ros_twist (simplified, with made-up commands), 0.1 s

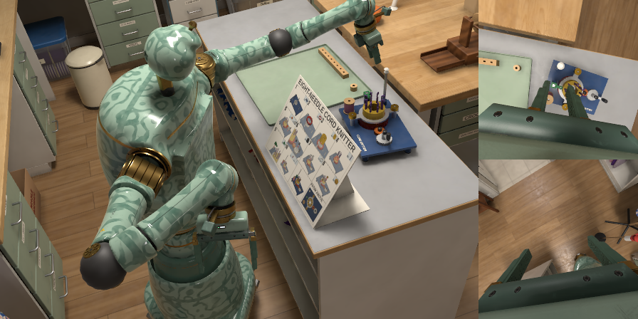R 345 -399 283, 10 -41 -91, -96 -26 1, 110. L 609 526 255, 25 13 -96, 48 -88 1, 32. Base. Camera 659 -1030 1241, -27 69 -68, 96 25 -12

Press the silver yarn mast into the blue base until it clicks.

right_twist: {linear: {x: 0.000, y: 0.000, z: 0.000}, angular: {x: 0.00, y: 0.00, z: 0.00}}
right_gripper: {position: 0.110}
left_twist: {linear: {x: -0.120, y: -0.061, z: 0.007}, angular: {x: -0.19, y: 0.24, z: 0.00}}
left_gripper: {position: 0.032}
cmd_vel: {linear: {x: 0.000, y: 0.000}, angular: {z: 0.00}}
